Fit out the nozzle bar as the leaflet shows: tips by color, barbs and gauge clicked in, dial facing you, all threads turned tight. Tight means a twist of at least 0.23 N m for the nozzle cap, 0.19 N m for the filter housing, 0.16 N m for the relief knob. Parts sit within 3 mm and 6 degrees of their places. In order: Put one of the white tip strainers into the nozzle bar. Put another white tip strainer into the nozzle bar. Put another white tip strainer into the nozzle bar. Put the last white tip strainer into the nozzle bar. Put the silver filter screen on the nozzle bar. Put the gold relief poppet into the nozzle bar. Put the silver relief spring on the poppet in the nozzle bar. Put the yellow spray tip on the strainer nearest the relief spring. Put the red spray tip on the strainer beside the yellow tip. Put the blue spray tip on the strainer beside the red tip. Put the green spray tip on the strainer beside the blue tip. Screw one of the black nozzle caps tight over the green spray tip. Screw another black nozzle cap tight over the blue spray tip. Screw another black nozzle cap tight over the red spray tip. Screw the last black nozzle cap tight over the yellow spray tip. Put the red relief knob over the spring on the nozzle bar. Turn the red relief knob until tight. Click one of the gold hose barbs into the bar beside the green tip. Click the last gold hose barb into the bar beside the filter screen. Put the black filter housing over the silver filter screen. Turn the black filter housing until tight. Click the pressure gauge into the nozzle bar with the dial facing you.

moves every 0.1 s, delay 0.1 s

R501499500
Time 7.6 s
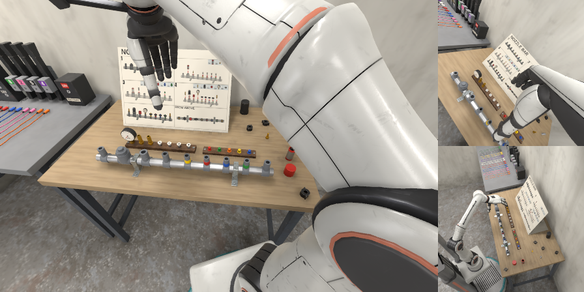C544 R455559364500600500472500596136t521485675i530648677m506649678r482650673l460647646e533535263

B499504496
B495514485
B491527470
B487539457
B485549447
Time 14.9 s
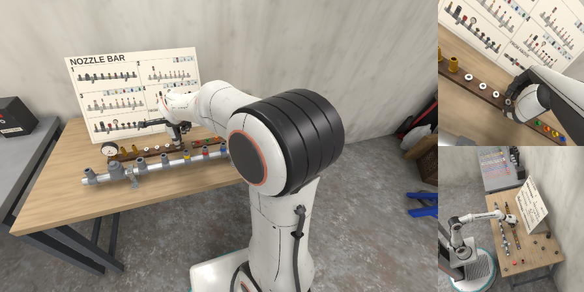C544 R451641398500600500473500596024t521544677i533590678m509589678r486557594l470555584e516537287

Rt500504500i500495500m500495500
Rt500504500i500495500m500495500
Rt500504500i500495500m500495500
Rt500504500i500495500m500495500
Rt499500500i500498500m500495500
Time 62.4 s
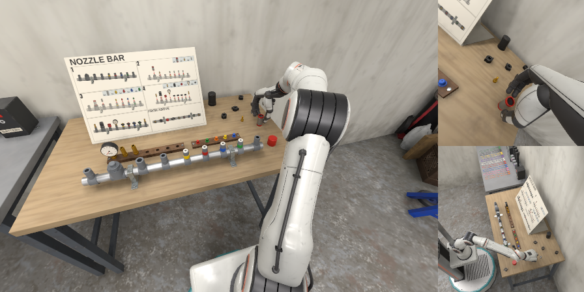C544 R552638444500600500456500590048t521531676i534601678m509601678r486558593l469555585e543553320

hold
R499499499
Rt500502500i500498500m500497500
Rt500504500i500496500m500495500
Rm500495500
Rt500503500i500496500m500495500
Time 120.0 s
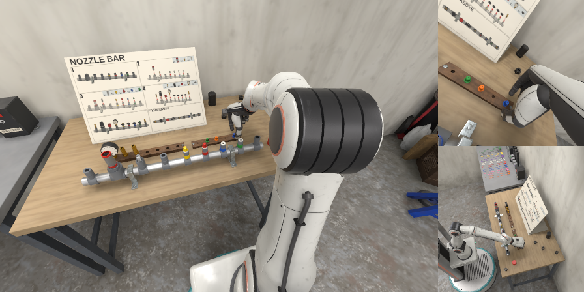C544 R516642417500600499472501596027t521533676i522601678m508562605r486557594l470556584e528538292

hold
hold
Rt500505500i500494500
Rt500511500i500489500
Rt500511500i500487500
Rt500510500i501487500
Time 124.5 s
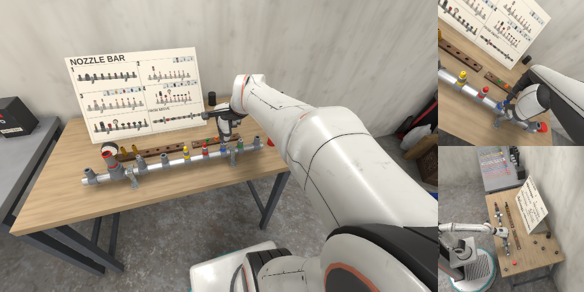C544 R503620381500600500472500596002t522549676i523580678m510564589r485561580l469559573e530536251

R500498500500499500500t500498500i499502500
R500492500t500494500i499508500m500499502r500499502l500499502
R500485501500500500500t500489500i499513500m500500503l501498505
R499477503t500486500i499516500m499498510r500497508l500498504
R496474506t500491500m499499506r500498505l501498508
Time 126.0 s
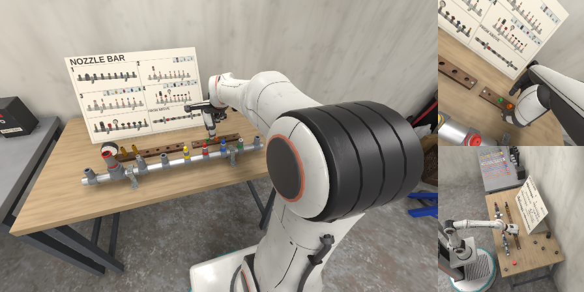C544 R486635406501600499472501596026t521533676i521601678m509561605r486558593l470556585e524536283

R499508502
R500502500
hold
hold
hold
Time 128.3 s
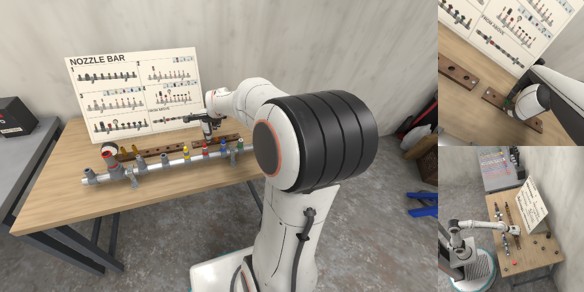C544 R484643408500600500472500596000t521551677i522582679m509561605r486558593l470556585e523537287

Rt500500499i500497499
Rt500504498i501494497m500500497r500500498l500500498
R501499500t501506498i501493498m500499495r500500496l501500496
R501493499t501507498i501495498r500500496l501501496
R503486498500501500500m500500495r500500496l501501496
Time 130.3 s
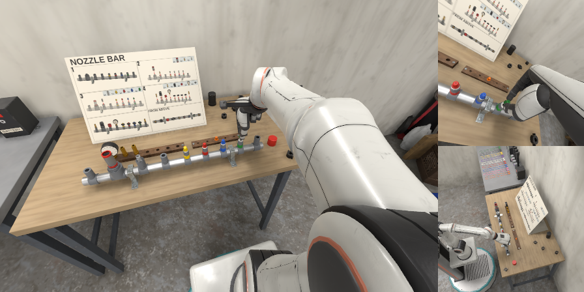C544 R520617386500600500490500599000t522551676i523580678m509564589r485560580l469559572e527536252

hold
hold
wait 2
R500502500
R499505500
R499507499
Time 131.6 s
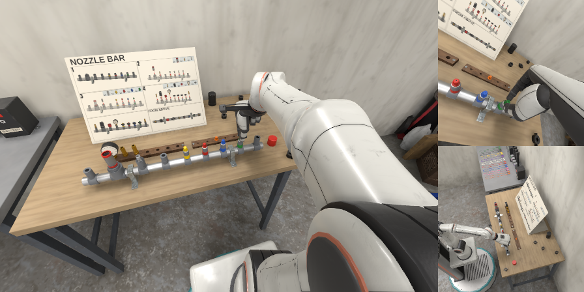C544 R520620386500600500490500599001t521550676i523580678m509564589r485560580l469559572e527536253

Rt500501500i500499500
Rt500499500i500501500
R500500500500499500500t500498500i500502500
Rt500498500i500502500
R500499500t500497500i499503500
R500494499t500492500i499510500m500497504r500499502l501498503
R500490499t500486500i499515500m500499505r500497509l501496505
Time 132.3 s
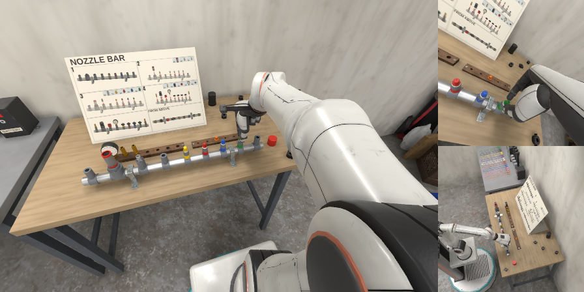C544 R520620386500600500489500599006t521547676i522583678m510564589r485560580l469559572e527536253

R501488500501501500500t500488500i499514500m499499510l501498507
R501489500i499509500r500499504l500499505
R500493500m500500504r500500503l501500502
R500498500m500500503r500500503l501500502
Rm500500503l501500502
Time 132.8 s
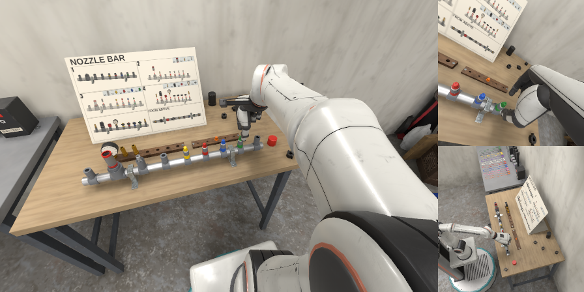C544 R520615386500600501490499599027t521533676i521600678m509562600r486557589l469556580e527536252

Rm500500503r500500503l500500502
Rm500500503r500500503l500500503
Rm500500503
Rt500498501i500502501m500500503
Rt500488503i501514503m499501515
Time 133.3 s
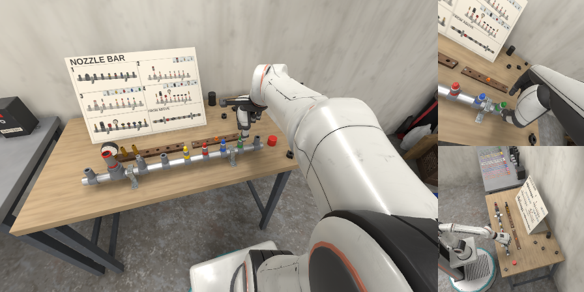C544 R520615386500600500490500599027t521533676i521601678m509562604r486557594l469556584e527536252

Rt500472502i504529502m497520549l501500500
Rt500461499i509538499m496551566
Rt501465496i506530496m500580551
Ri508517496m503559520
Rm503536502
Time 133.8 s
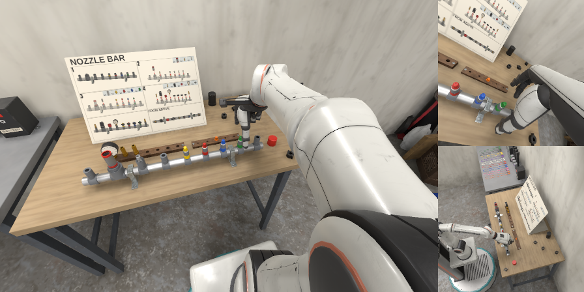C544 R520615386500600500490500599125t521489676i529643679m506628678r486557594l470556584e527536252

hold
hold
hold
hold
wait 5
R506496500t500511502i500497500m500493501
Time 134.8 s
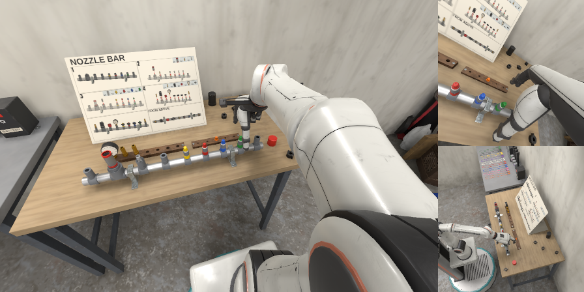C544 R520615386500600500490500599136t522485675i533644678m509649677r486557594l470556584e527536252

R514493500500499500500t500517502i500491500m500488501
R528493500500498500500t499515501i500492499m500488500
R540497500499497500500t499510500m500489500
R548501500499496500500t500510500i501494499m500489500
R550505500500496500500t500511500i500489500m500488500
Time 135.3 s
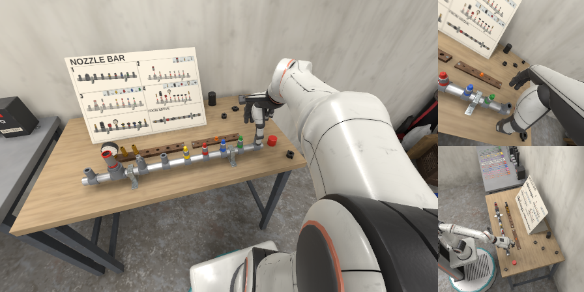C544 R537613386500600500485500599105t521506677i533633678m508631678r486557594l470556584e524536255

R550509500500496500500t500511500i500488500m500488500
R550512499500496499500t500509500i500488500m500488500
R548516499500496499500t500508500i500488500m501488500
R545519500500496499500t500508500i500488500m501488500
R543525500499496499500t500508500i500488500m500489500
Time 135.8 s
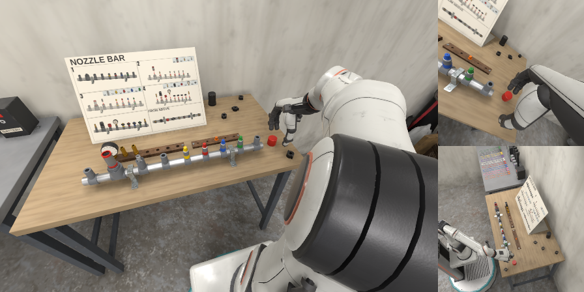C544 R565622386499600500476499597066t521522677i533610678m509609678r486557594l470556584e527535267

R540529499499497499500t500509500i500495500m500494500
R531533499500498499500t500503500i500495500m500496500
R522534499t500503500i500497500
R512527499500499499500t500503499m500497499
R504519499t501513498i500493499m500494498r500500496l500500497
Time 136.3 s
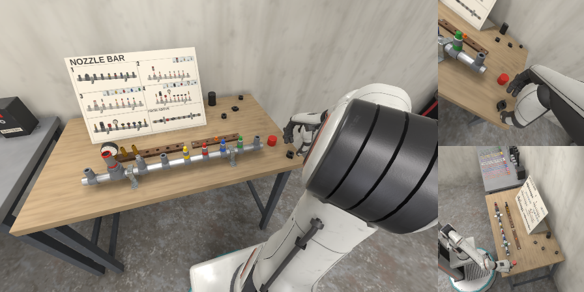C544 R578637386499600500473500596053t521529677i533603678m509603678r486557594l470556584e535536279

R500509500t500501500i500499500m500501500r500499500l500500501
Ri500501500r500500501
Rm500503501
hold
hold
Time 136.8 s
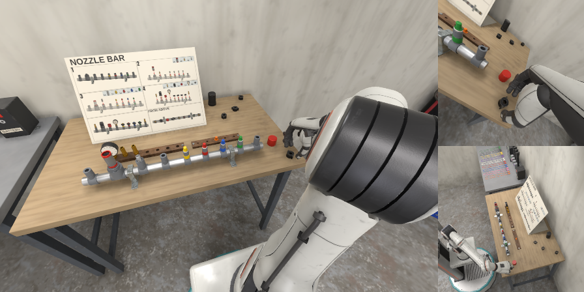C544 R578639386500600500473500596052t521530677i534603678m509603678r486557594l469556585e536536280

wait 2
R500500500500495500500
R499500500500488500500
R499500500500479500500
R499500500500473500500
R499501501500470500500
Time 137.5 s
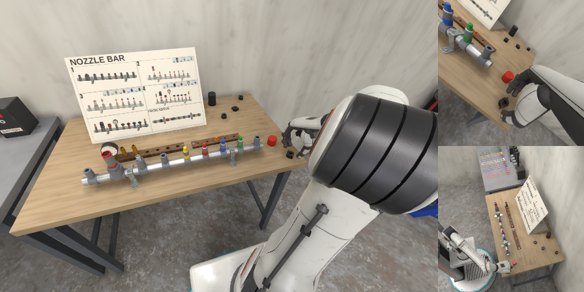C544 R578639387501600500451500587052t521530677i534603678m509603678r486557594l469556585e541537286

R498501501499469501500
R498501501499469501500
R498501501499471501500
R498505500499478501500
R499510500499487501500
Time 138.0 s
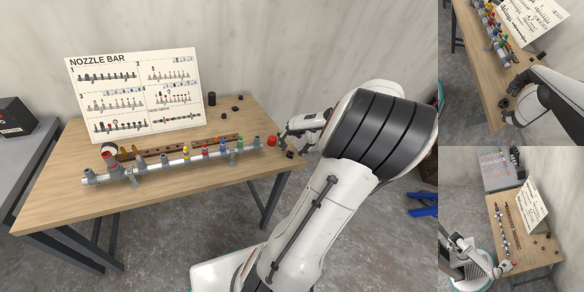C544 R577641387500600501411500546052t521530677i533603678m509603678r486557594l469556585e550543298

R500513500499494500500
R500512500
R499507499
hold
hold
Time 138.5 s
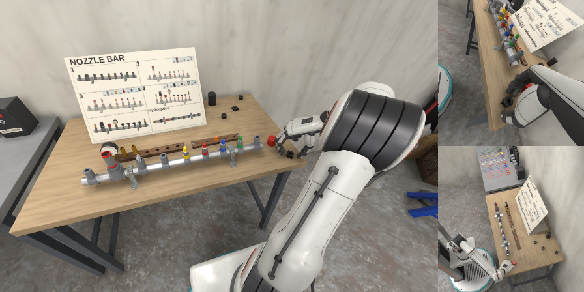C544 R577646387500600500409500541052t521530677i533603678m509603678r486557594l469556585e552545301

hold
Rt500504500i500498500m500497500
Rt500507500i500495500m500495500
Rm500495500
Rt500505500i500495500m500495500
Rt500504500i500495500m500495500
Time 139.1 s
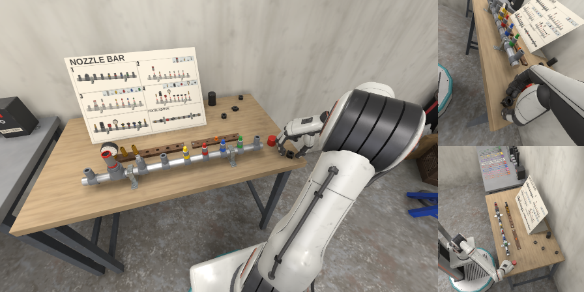C544 R577646387500600500409500541037t521538677i533596678m509596678r486557594l469556585e552545301

Rt500504500i500495500m500495500
Rt500505500i500495500m500495500
Rt500505500i500495500m500495500
Rt500505500i500495500m500495500
Rt500500499i500495500m500495500
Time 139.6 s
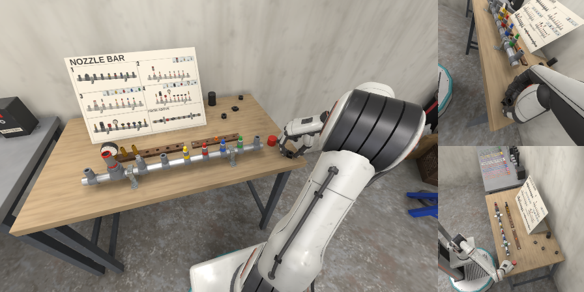C544 R577646387500600500409500541026t522543677i534590678m509589678r486557594l469556585e552545301

Rt500503499i500499500m500499500l501500499
Rt500509498i500498499m500498499r500500497l501500497
Rt501515497i499497499m500497498r500500496l501500496
Ri499495498m499495497r500500496
R499498499t501513497i499493498m499493497r500500496l501501496
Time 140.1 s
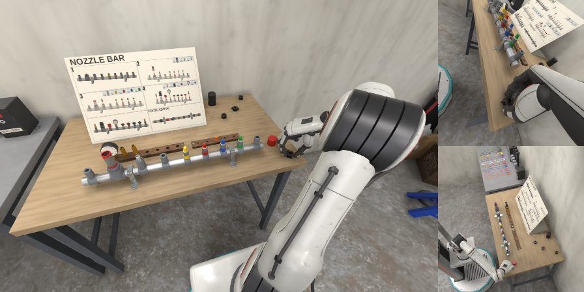C544 R577646387500600500409500541023t522545677i534590678m509589678r486557590l470556581e552545301

R498492499i499492498r500500496
R495485499r500501496l501501497
R484475499m500494498r500501496l500501497
R473467499
R466463499r500501496l500501497
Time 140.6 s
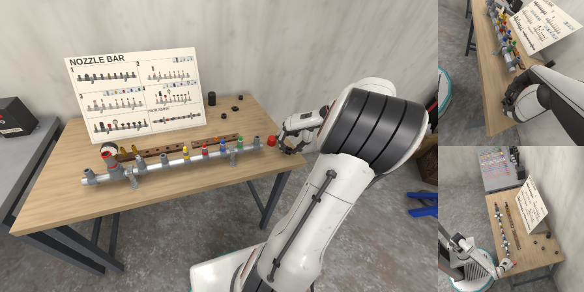C544 R570636387501600500409501541023t522545677i534589678m509588678r486558584l470558576e547542297

R463464499
R462466499500500501500r499501497l500501497
R461466499
R460468498r499502498
R458469498
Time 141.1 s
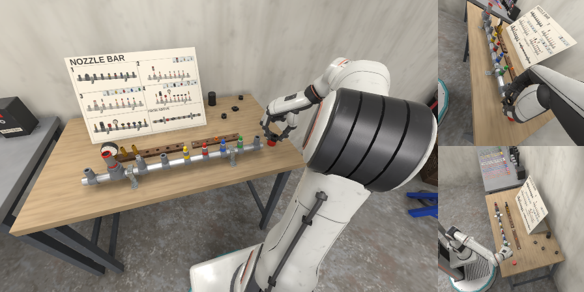C544 R550617386501600500409501541023t522544677i534589678m509588678r486559580l469559573e537537287

R457472498
R457476499
R457483499
R460492499
R468505499
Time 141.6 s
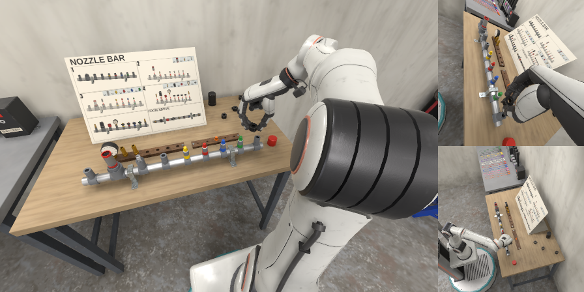C544 R527607386501600500409501541023t522544677i534589678m509588678r485560580l469559572e531535279

R477515499
R488519499
R495517499
R500509500
hold
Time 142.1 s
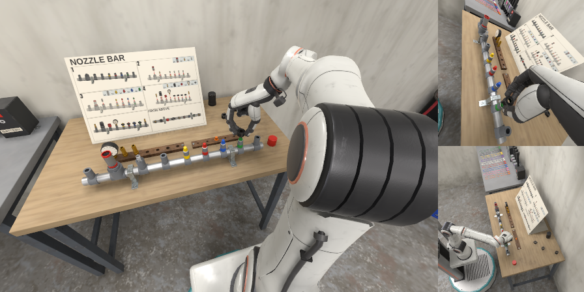C544 R520614386500600500409500541023t522544677i534589678m509588678r485560580l469559572e530535278

hold
R500500499
hold
hold
hold
R501503499
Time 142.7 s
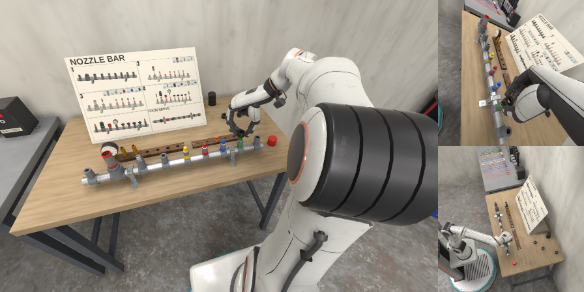C544 R520615386500600500409500541023t522544677i534589678m509588678r485560580l469559572e530535278

R502507498
R502510498
R500511499
R500511500
R500511500
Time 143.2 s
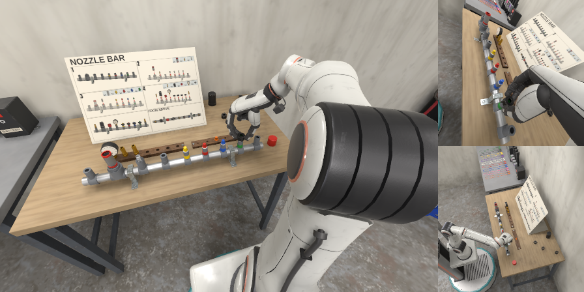C544 R520620385500600500409500541023t522544677i534589678m509588678r485560580l469559572e530535278

R500511499
R500509499
Rt500513497r500502499
R500502499
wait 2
R500502499500517500500t501524492i498488496m500490496r500499502l501500501
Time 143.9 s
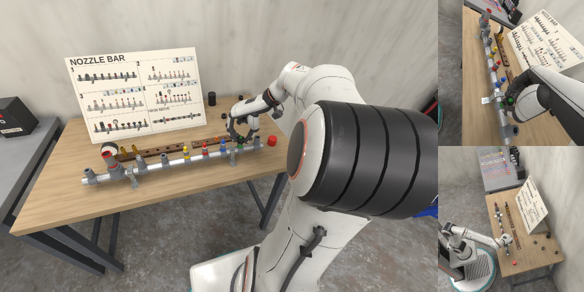C544 R520623385500600500409500541022t521545677i534589678m509588678r486561579l469559572e530535279

R500502499500533500500t503539485i497480493m499483493l501499502
R499502498501536500500t505546480i496477491m499480491r500500501l500500501
R499501499501532500500i496476491m499479491r500501499l500500499
R499501499501529500500
R499501499501527499500
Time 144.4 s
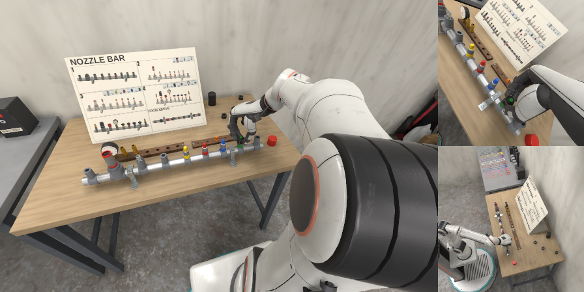C544 R520624385499600499447500585020t520546676i534587678m509587677r486561580l469559573e526535262

R498501499501525499500
R498501499501522499500
R498501499500521500500
R498500500500521500500
R498500500500521500500
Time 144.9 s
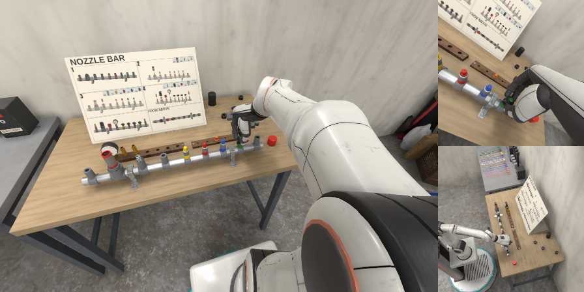C544 R520624385500600500484500599020t520546676i535587678m509587677r486561580l469559572e527536253

R498500500500521500500
R497500500500521499500
R497500500500521499500
R498501500500523500500t509545480r499500499
R498501500500527500500
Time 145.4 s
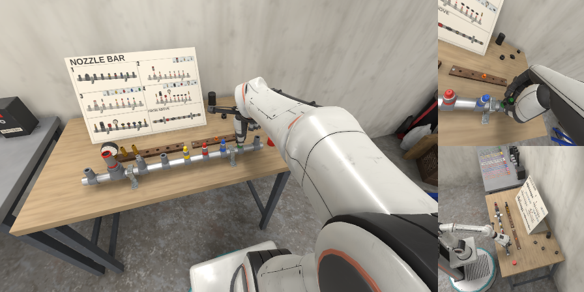C544 R520624385500600500523500597020t518546676i535586677m509588678r486561580l469559572e530536253

R498501500500528500500
R498501501500533500500m499477489
R498501501499540500500
R499501501499535499500t513545480m498475489
R500500499499518499500
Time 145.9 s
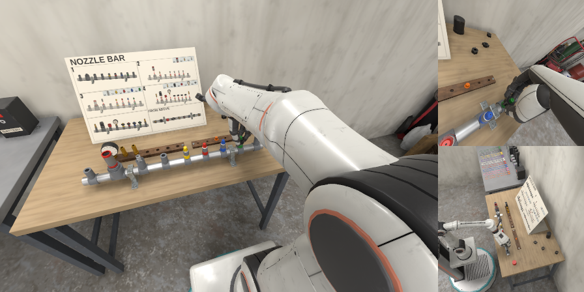C544 R519624386500600501575500566019t512547675i534584677m511591678r485561579l469559572e528535266

R501500497499506500500t521544481i496482493m497472488
hold
Rt524544481m497471487
Rt512523493i498491497m497485495
Rt499500500i500499500m499500500
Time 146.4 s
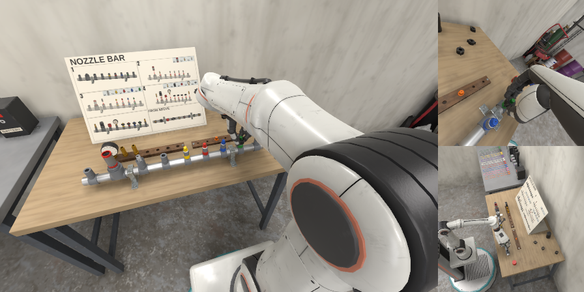C544 R519624386501600501580499561019t514547676i534583677m512592679r485561579l469559572e528535267

R501500497499502501500t496500500i500500499m499501500
Rt498499499i500501499
Rt499499499i499501499m499501499
Rt499498499i499502500m499501499
R502500498499500500500t504491500i499509500m499506499r500498505l501498504
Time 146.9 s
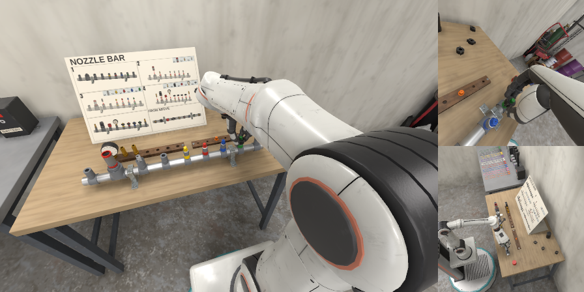C544 R519624386500600500580500560026t510544675i534587677m511597679r485561579l469559572e528535267

R502500498t507491501i500513501m498506499
R501496498t508494501i500511501m498505499r501496506l501497505
R500489499t506498501i500503501m499500500r500498507l501499507
R500482501m500496500r500499506
R500475502m500495500r500501505l501500505
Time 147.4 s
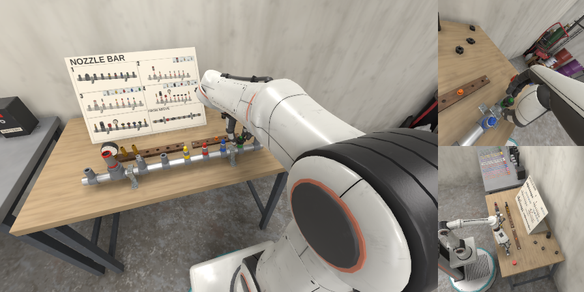C544 R519621385500600500580500560043t519536676i534598678m509602678r486557589l469555581e528535266

R501477507t501500500r500500503
R500486516r500500503
R500501526500499500500l500500501
R500515534
R499524537501498500500
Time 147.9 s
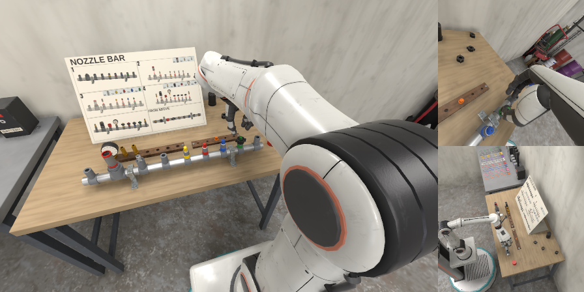C544 R519615394500600500579500561040t521536676i534597678m509597678r486557594l470555584e525535275

R499529534
R500526525
R500520514
R500511506
hold
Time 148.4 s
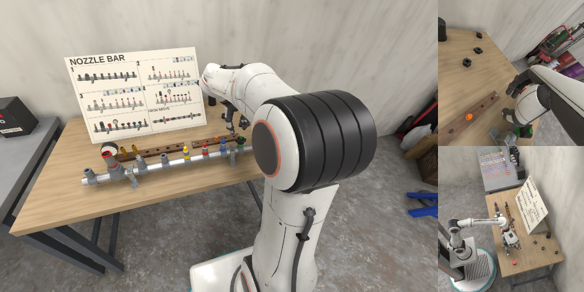C544 R518629408500600499579500562040t521536676i534597678m509598678r486557594l469555585e522537288

hold
hold
R500497500
R500491500e500492500
R501483499e500483500
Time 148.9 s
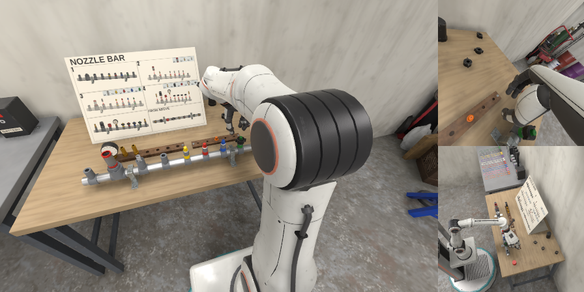C544 R518628408500600500579500562040t521536676i534597678m509598678r486557594l469555585e522537288

R501477499e500478500
R501473499e500478499
R500475499e500480499
R500479499e500480500
R500480500e500479501
